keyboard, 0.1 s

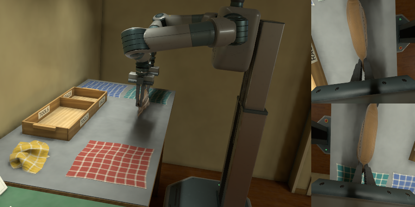R -5 531 1662, 0 100 0, -99 0 13, 8. L -35 532 1455, 0 100 0, 99 0 -14, 8. Base. Camera 604, 3 34 94, 99 -10 0

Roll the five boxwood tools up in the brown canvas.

R> r1 L> x1
